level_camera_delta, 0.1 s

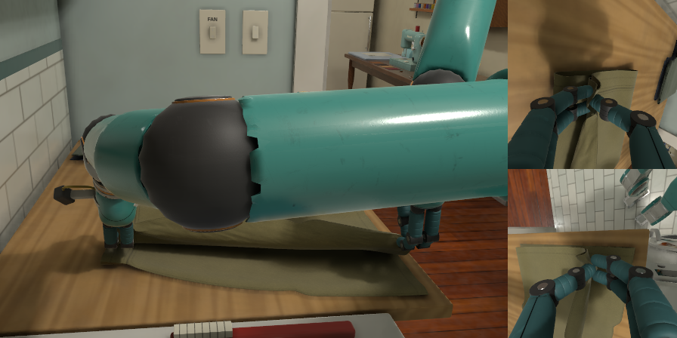R 237 339 682, 6 94 34, 13 33 -94, 0, tips 0 -4 141, 12 6 144, -12 7 145. L -203 363 732, -15 78 60, -11 -62 78, 0, tips 0 5 141, 12 -7 144, -12 -7 144. Base. Camera 412, 1 33 94, 100 -2 0

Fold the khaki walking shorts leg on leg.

R502521486501500500500t500520487i500480489m500481490 L500509496505501500500t500479487i500520490m500518491 B500500500
